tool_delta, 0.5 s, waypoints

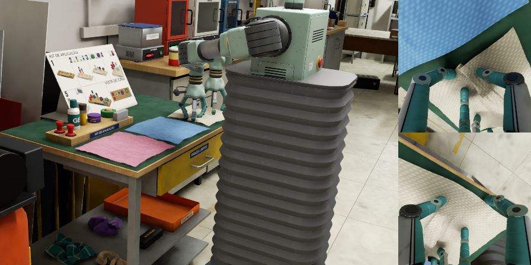R 101 566 2119, 0 100 0, 88 0 -48, 85, tips 0 -47 147, 44 25 147, -46 27 146. L 12 568 1967, 0 100 0, -88 0 48, 41, tips 0 33 143, 23 -13 142, -23 -14 142. Base. Camera 1382, 2 31 95, 100 -6 0

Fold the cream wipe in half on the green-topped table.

R501500504500500500479t500514499i485491498m509495500 L500500505500500500463t500482499i486508499m516509499 B500500500
